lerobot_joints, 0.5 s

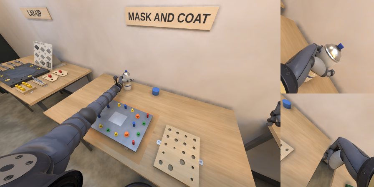R joints 94 86 -74 123 -101 77 -142, 460 -370 277, 0 0 -100, 100 0 0, 0, tips 21 44 80, 18 47 124, 6 43 75, -10 40 66, -23 39 60. L joints 51 26 -37 35 16 9 115, 831 351 114, 78 -62 -10, -62 -78 0, 67, tips 15 -6 124, 20 -89 126, 4 -88 125, -12 -88 122, -28 -94 107. Torso joints 735. Base. Head 18 41. Camera 130 26 594, 71 23 -66, 31 -95 0
{"right_j1.pos": 93.6, "right_j2.pos": 86.2, "right_j3.pos": -74.2, "right_j4.pos": 122.8, "right_j5.pos": -101.4, "right_j6.pos": 76.6, "right_j7.pos": -142.3, "right_grip.pos": 0, "right_thumb_x.pos": 21.4, "right_thumb_y.pos": 44.3, "right_thumb_z.pos": 80.1, "right_index_x.pos": 17.8, "right_index_y.pos": 47.0, "right_index_z.pos": 124.3, "right_middle_x.pos": 6.2, "right_middle_y.pos": 43.3, "right_middle_z.pos": 74.7, "right_ring_x.pos": -10.3, "right_ring_y.pos": 40.2, "right_ring_z.pos": 66.1, "right_little_x.pos": -22.6, "right_little_y.pos": 39.2, "right_little_z.pos": 59.5, "left_j1.pos": 50.9, "left_j2.pos": 26.3, "left_j3.pos": -37.4, "left_j4.pos": 34.7, "left_j5.pos": 16.0, "left_j6.pos": 8.9, "left_j7.pos": 115.0, "left_grip.pos": 70, "left_thumb_x.pos": 15.0, "left_thumb_y.pos": -6.3, "left_thumb_z.pos": 124.2, "left_index_x.pos": 20.5, "left_index_y.pos": -89.3, "left_index_z.pos": 125.6, "left_middle_x.pos": 4.0, "left_middle_y.pos": -88.0, "left_middle_z.pos": 125.1, "left_ring_x.pos": -12.4, "left_ring_y.pos": -88.4, "left_ring_z.pos": 121.5, "left_little_x.pos": -27.6, "left_little_y.pos": -94.4, "left_little_z.pos": 107.2, "t1.pos": 734.6, "forward.pos": 0.0, "left.pos": 0.0, "turn_left.pos": 0.0, "pan.pos": 17.8, "tilt.pos": 41.3}

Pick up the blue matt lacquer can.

{"right_j1.pos": 93.6, "right_j2.pos": 86.2, "right_j3.pos": -74.2, "right_j4.pos": 122.8, "right_j5.pos": -101.5, "right_j6.pos": 76.6, "right_j7.pos": -142.3, "right_grip.pos": 0, "right_thumb_x.pos": 21.4, "right_thumb_y.pos": 44.3, "right_thumb_z.pos": 79.9, "right_index_x.pos": 17.6, "right_index_y.pos": 48.1, "right_index_z.pos": 125.0, "right_middle_x.pos": 6.2, "right_middle_y.pos": 43.3, "right_middle_z.pos": 74.6, "right_ring_x.pos": -10.3, "right_ring_y.pos": 40.2, "right_ring_z.pos": 66.0, "right_little_x.pos": -22.5, "right_little_y.pos": 39.2, "right_little_z.pos": 59.4, "left_j1.pos": 50.9, "left_j2.pos": 26.2, "left_j3.pos": -37.4, "left_j4.pos": 34.6, "left_j5.pos": 16.0, "left_j6.pos": 9.0, "left_j7.pos": 115.0, "left_grip.pos": 54, "left_thumb_x.pos": 15.0, "left_thumb_y.pos": -12.0, "left_thumb_z.pos": 124.2, "left_index_x.pos": 21.2, "left_index_y.pos": -81.1, "left_index_z.pos": 125.6, "left_middle_x.pos": 3.9, "left_middle_y.pos": -78.4, "left_middle_z.pos": 125.2, "left_ring_x.pos": -12.4, "left_ring_y.pos": -78.8, "left_ring_z.pos": 121.5, "left_little_x.pos": -27.6, "left_little_y.pos": -97.5, "left_little_z.pos": 105.7, "t1.pos": 734.6, "forward.pos": -0.3, "left.pos": 0.0, "turn_left.pos": 0.0, "pan.pos": 17.8, "tilt.pos": 41.3}
